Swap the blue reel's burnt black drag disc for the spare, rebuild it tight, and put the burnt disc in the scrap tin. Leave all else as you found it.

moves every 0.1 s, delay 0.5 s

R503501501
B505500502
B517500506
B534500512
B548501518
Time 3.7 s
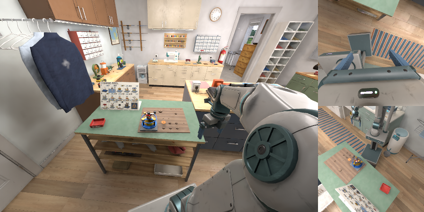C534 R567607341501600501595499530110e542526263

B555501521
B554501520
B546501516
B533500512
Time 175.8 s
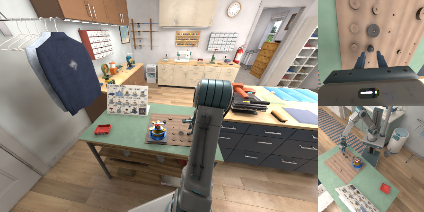C535 R564660392496597526486474595033e541540318

R500519503500500501500e502514520
R499515502e500512517
R500510501
hold
R500502499
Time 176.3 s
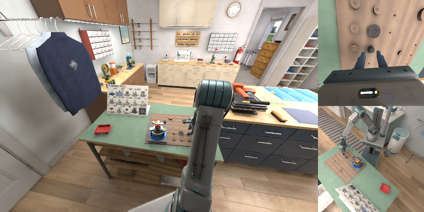C535 R564662392494597525485475596033e543541320

hold
R501501499500500501467
hold
hold
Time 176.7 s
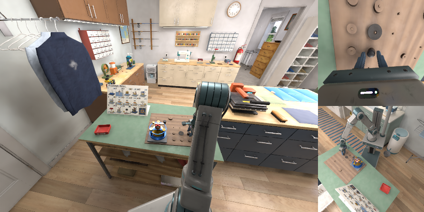C535 R564668393494597525485475596033e545545324

hold
hold
hold
hold
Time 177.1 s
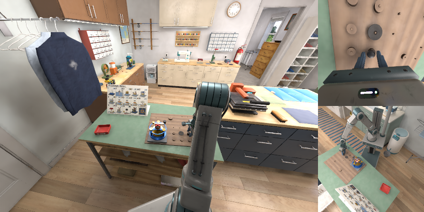C535 R564669394493597525486475596028e545545325

hold
R500501499
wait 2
R500495499
R499487499500499500500
R497472498499496498500
R493461498498492497500
R485453498497489496500
R476453498496487496500
R466457499495485496500
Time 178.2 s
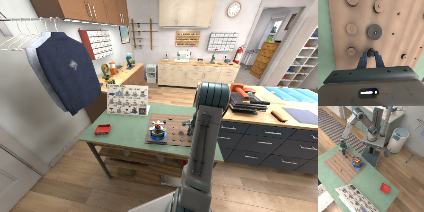C535 R563668393493597525486475596023e545545324

R459462499495485496500
R453469499495485496500
R449474499496485496500
R447479499496485497500
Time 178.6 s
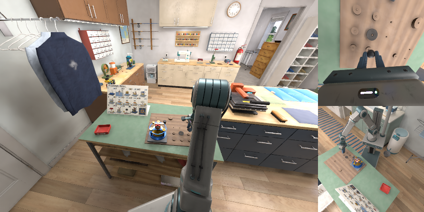C535 R560653393494597522476477594023e538539317

R446484499495485498500
R444489499495485498500e479506513
R444493499495485498500
R446497499496486498500
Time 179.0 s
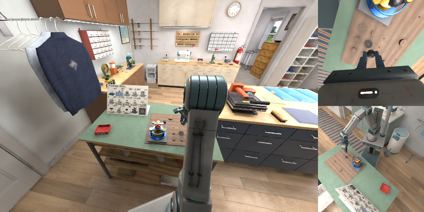C535 R546639393496599515458485589023e530534309

R454502499496488499500
R467506499497491499500
R481508499498494500500
R492505499
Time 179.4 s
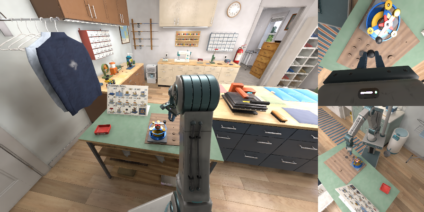C535 R522630394498600507437493578023e523533308

hold
hold
hold
hold
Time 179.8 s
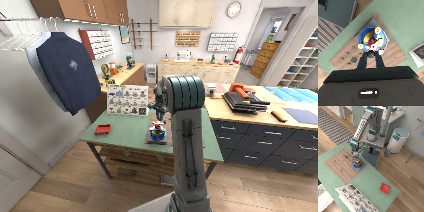C535 R504630394500600502426499567023e517535312

hold
R502500499
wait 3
R501506500
R501511500
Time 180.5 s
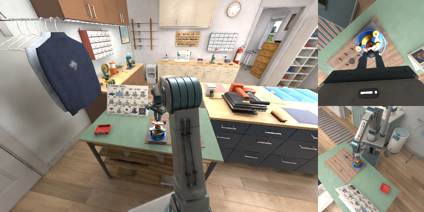C535 R500631394500600500423500564023e516536313

R501515500
R501515500
R501511499
R501508499
hold
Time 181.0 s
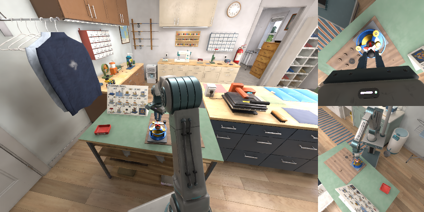C535 R500631395500600500423499564023e516536313

hold
R501503499500524500500
R501504499500548500500
R501504499500561500500
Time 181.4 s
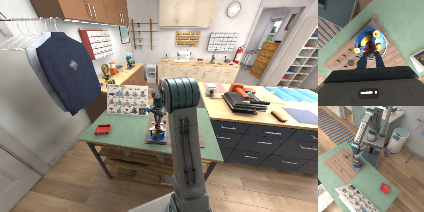C535 R500637395500600500423500564023e516537315

R501504499499562500500
R501504499499563500500
R500504499499563500500e479509507
R500504499499562500500
